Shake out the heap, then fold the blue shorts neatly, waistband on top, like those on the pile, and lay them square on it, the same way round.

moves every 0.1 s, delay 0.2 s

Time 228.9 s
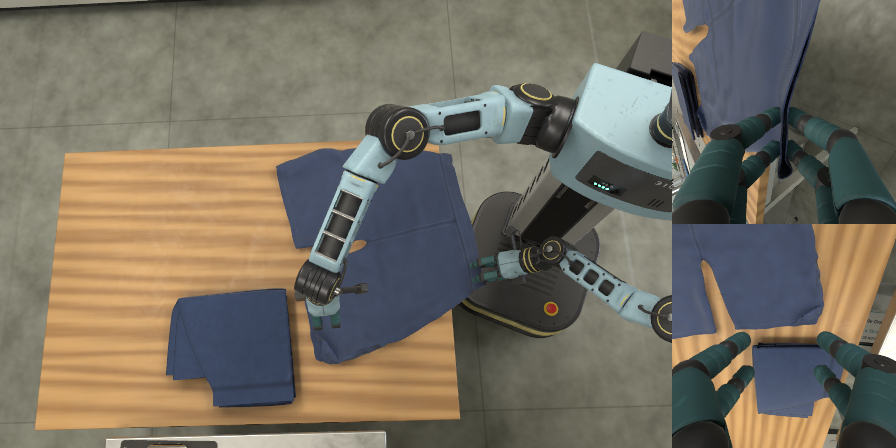C573 R477842307500600500511500401059t519462631i519537631m481538631r481462631e514764370 L568901336427569497568572514000t519507631i519492633m481491632r481506633e650818291

L498500505500503500500 B499498512
L499499505500503500500 B499498511
L499499504500503500500 B499498510
L499499504 B499498509
L499499504500502500500 B499498509
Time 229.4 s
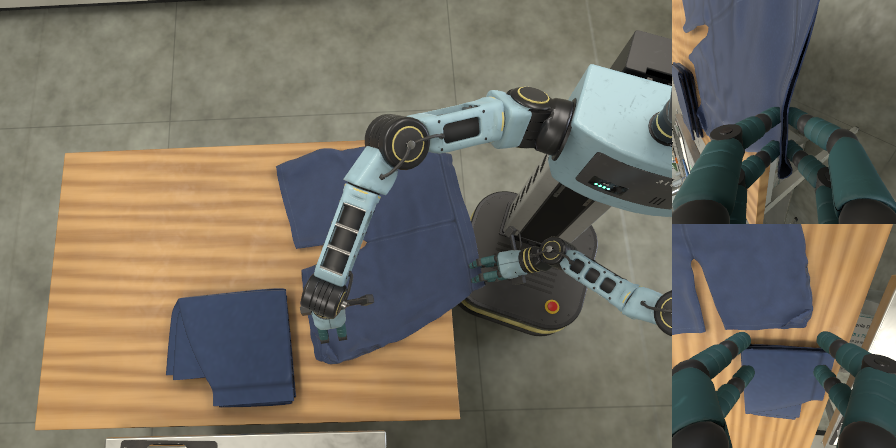C573 R479842300500600500516500401059t519462631i519537631m481538631r481462631e514764365 L568900335428569497568572514000t519507631i519492633m481491632r481506633e651817294

L499500504500502500500 B499499509
L500500504500502500500 B499499508
L500500503500502500500 B499499506
L500499503500502500500 B500499505
B500499505
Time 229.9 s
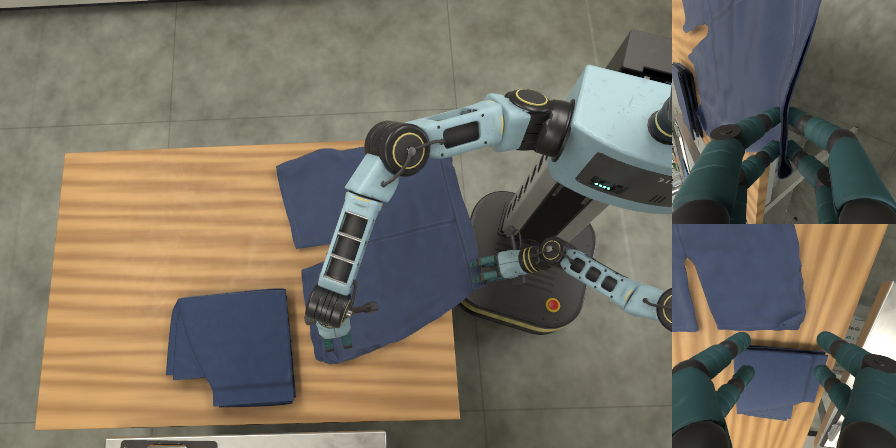C573 R481842296500600500518500402059t519462631i519537631m481538631r481462631e514764362 L568900336428569497568572514000t519507631i519492633m481491632r481506633e653816295

L500499502 B500499505
L500500502500501500500 B499499504
hold
B500500501
L501499501
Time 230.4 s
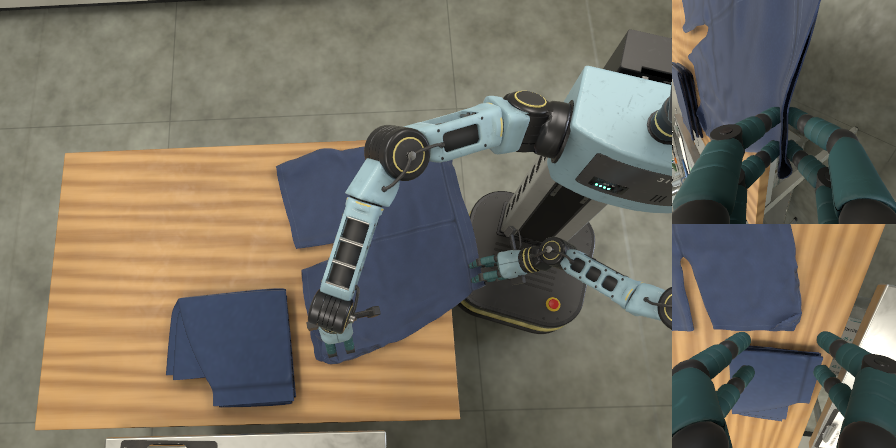C573 R482843294500600500520500402059t519462631i519537631m481538631r481462631e514764360 L568901336428569498568572514000t519507631i519492633m481491632r481506633e653816296

hold
hold
hold
hold
hold
R502502501e500505498 Le499500499
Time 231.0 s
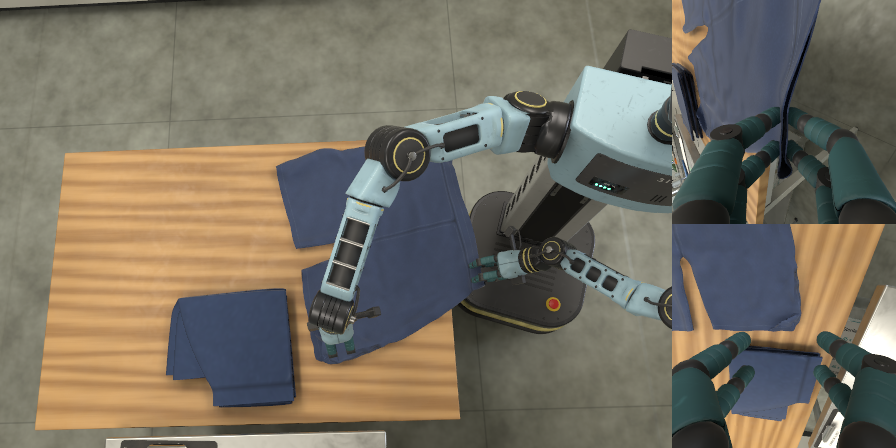C573 R482842294500600500520500402059t519462631i519537631m481538631r481462631e514764360 L568900336428569498568572514000t519507631i519492633m481491632r481506633e653816296

R502507501e500509498 L501498500e499501497
R501512501e501514498 Le499503495
R501516501e501518498 Le499504493
R501519501e501522498 Le499505493
R502521501e500524498 Le498506492
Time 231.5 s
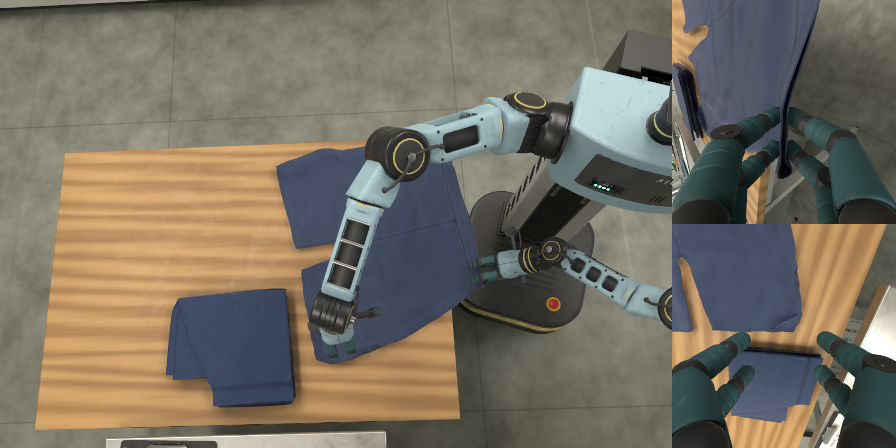C573 R482845294500600500520500402059t519462631i519537631m481538631r481462631e514766360 L568900336428569498568572514000t519507631i519492633m481491632r481506633e653816296

R502522501e500525498 Le499506493
R502522501e500525498 L501500501e499506493
R501520501e500523498 Le499506494
R501518501e500520498 Le499505495
R501513501e500516498 L501500501e499504497
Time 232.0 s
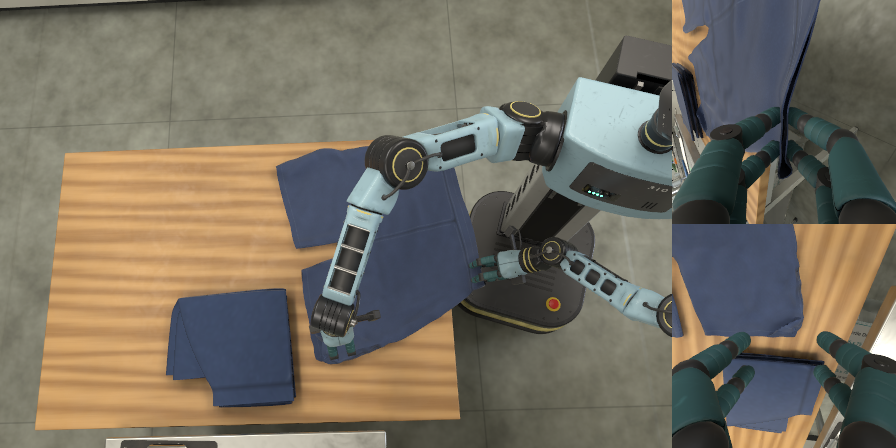C573 R482853294500600500520500402059t519462631i519537631m481538631r481462631e514776360 L568900336428569498568572514000t519507631i519492633m481491632r481505633e653819292

R502509501e500511498 Le499503498
hold
hold
hold
hold
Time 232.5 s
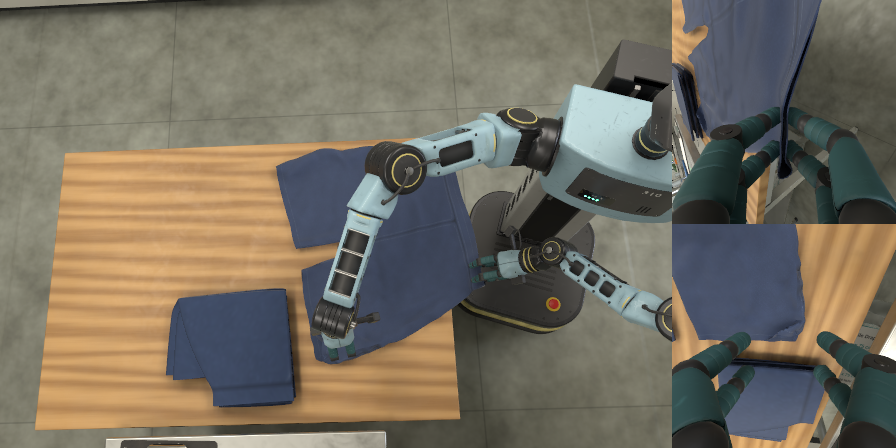C573 R482860294500600500520500402059t519462631i519537631m481538631r481462631e514781360 L568900336428569498568572514000t519507631i519492633m481491632r481505633e653821291

hold
R500498502
R496495504499501501500
R490491509499502501500
R482486515498504502500
R475482521497505502500e497493516
R468478528497506502500e497492521
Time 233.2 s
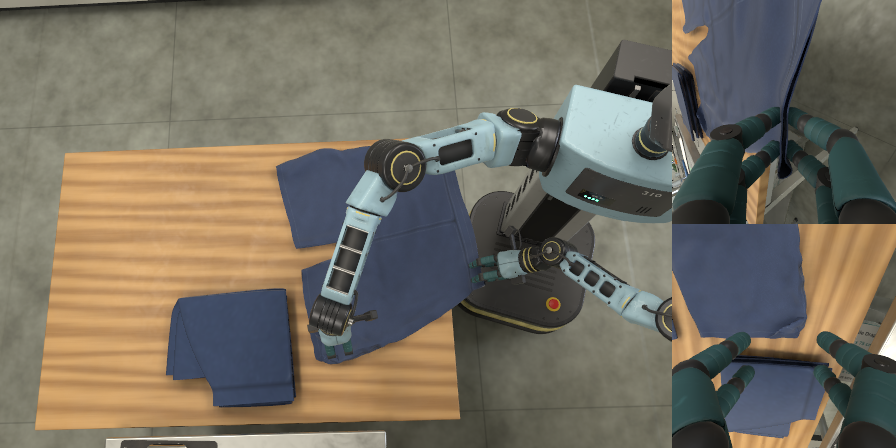C573 R480858295499600499519499402059t519462631i519537631m481538631r481462631e514781361 L568900336428569498568572514000t519507631i519492633m481491632r481505633e653821291

R464477534496508502500e496493526
R462477541496509502500e494496531
R463481547495510501500e494498536
R465486552494510499500e494502539
R470493554493509497500e494507540
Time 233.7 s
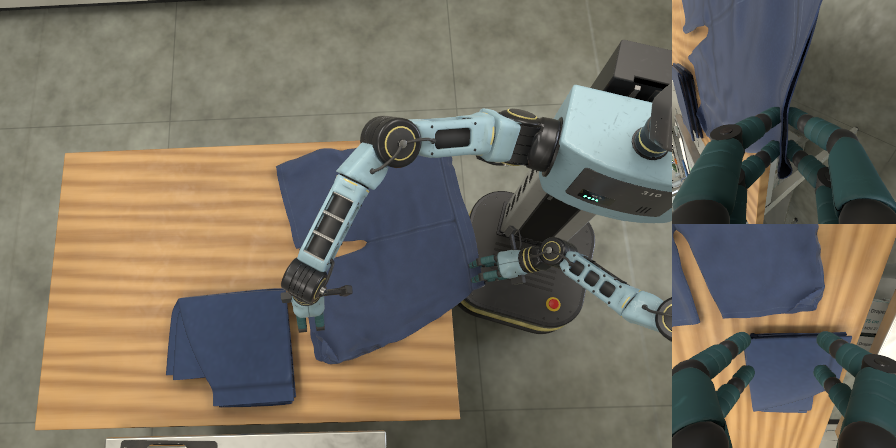C573 R467850307497600494510495401059t519462631i519537631m481538631r481462631e512778372 L568900336428569498568572514000t519507631i519492633m481491632r481505633e653821291

R476502553493508495500e495514541
R485513549492507492500e495520538
R495523541492505490500e495527534
R505532529491502488500e496532528
R517538514490499487500e495538521
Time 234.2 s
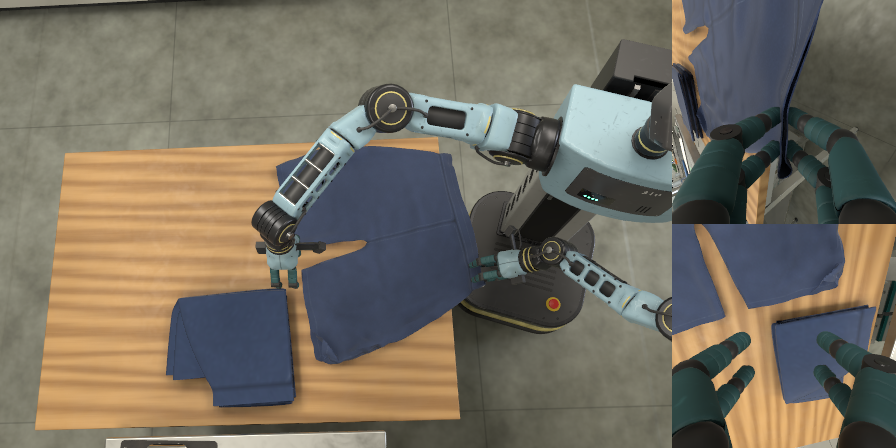C573 R455849330502598482495482402059t519462631i519537631m481538631r481462631e510782390 L568900336428569498568572514000t519507631i519492633m481491632r481505633e653821291

R528542498490495486500e495543512
R538541480489491486500e495545502
R546537464489486486500e496547491
R552530451489483488500e496544481
R557520441488480490500e498537473
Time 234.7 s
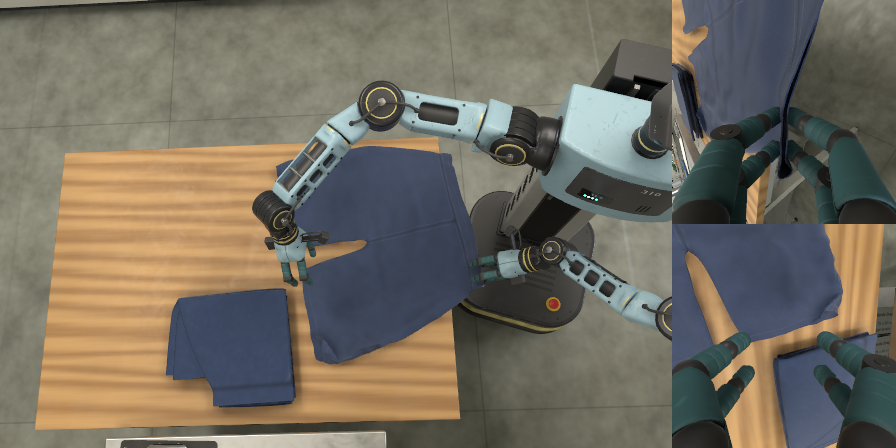C573 R464866331522592467496468405059t519462631i519537631m481538631r481462631e509797399 L568900336428569498568572514000t519507631i519492633m481491632r481505633e653821291

R561508434488477493500e499528465
R562496432489475496500e500518459
R559487435492476500500e500508454
R552483443496479503500e502499456
R541482456501484507500e502491459
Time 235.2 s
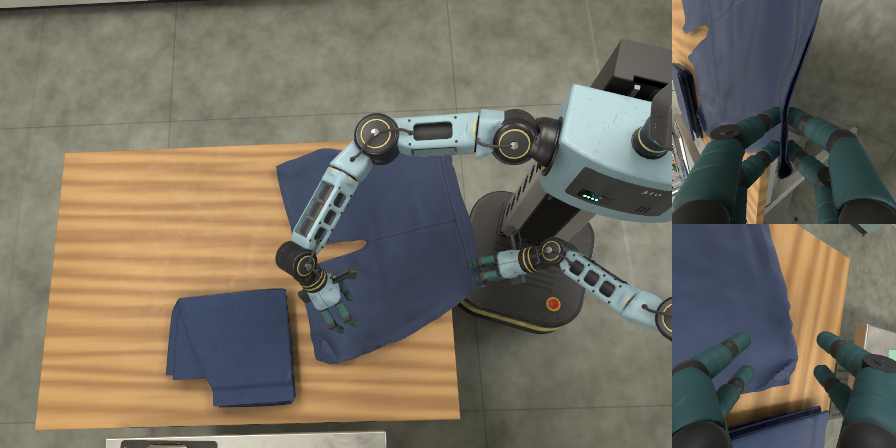C573 R488872304543583464520452414059t519462631i519537631m481538631r481462631e507812388 L568900336428569498568572514000t519507631i519492633m481491632r481505633e653821291

R527484471508491511500e503484467
R512488485513499515500e502482472
R497491496517506519500e503482480
R486492504518511521500e502481484
R480492508517514521500e502481488
